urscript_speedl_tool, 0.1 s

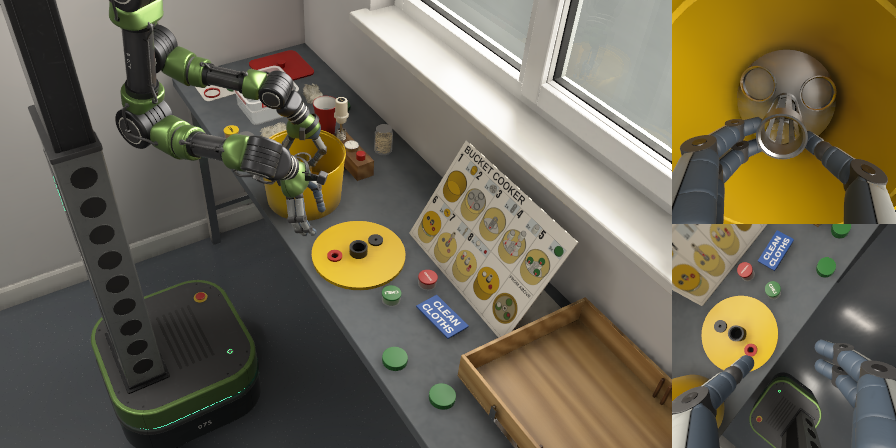R -58 1109 1218, 35 93 -12, -34 1 -94, 66, tips 0 -42 146, 12 41 147, -12 41 147. L -98 1218 1571, -4 100 0, 100 4 -6, 37, tips 0 26 144, 12 -30 146, -12 -25 145. Base. Camera 2152, 0 68 73, 100 1 0

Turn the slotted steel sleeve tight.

speedl(in_tool([0.000, 0.000, 0.000, 0.00, 0.00, 0.00]), a=5) # right
rq_move(122) # right
set_thumb([0.000, 0.000, 0.000]) # right
set_index([0.000, 0.000, 0.000]) # right
set_middle([0.000, 0.000, 0.000]) # right
speedl(in_tool([-0.004, 0.001, -0.004, 0.00, 0.00, 0.00]), a=5) # left
rq_move(211) # left
set_thumb([0.000, 0.000, 0.000]) # left
set_index([0.000, 0.000, 0.000]) # left
set_middle([0.000, 0.000, 0.000]) # left
set_base([0.000, 0.000, 0.00])
